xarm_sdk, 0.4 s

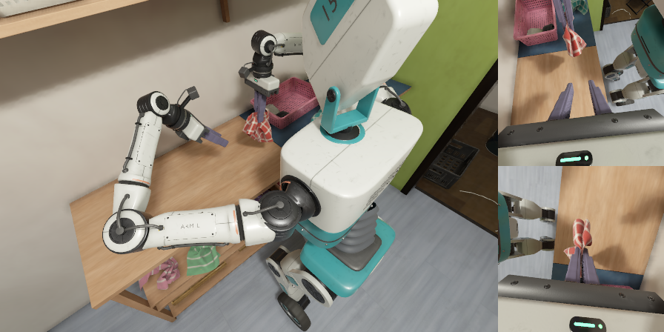R 411 -32 254, 1 14 -99, 100 -6 0, 4. L 409 150 267, -4 -59 -80, -100 7 0, 36. Base. Camera -118 419 773, 54 -38 -75, -66 -75 -9
right.set_servo_cartesian([411.5, -32.4, 253.6, 179.7, -8.0, 86.3])
right.set_gripper_position(28)
left.set_servo_cartesian([409.1, 150.1, 266.9, -179.8, -36.5, -94.1])
left.set_gripper_position(237)
base.move(0.0, 0.0, 0.0)

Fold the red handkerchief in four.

right.set_servo_cartesian([408.9, -22.6, 242.2, 179.9, -23.7, 86.2])
right.set_gripper_position(0)
left.set_servo_cartesian([403.7, 91.4, 297.1, -179.8, -22.9, -93.7])
left.set_gripper_position(217)
base.move(0.0, -0.1, 0.0)
